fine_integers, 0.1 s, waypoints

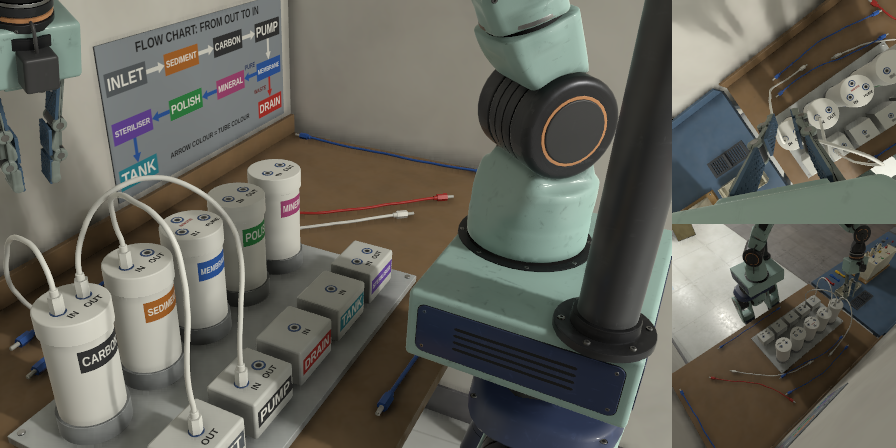R 513 259 328, 30 -10 -95, -32 -95 0, 26. Base. Camera -107 682 626, 43 -77 -48, -87 -49 1
51345,25857,32766,30096,-4955,4954,2645,0,0,0

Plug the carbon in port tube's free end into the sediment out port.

54925,22573,30214,31360,567,2630,2644,2,6,-1
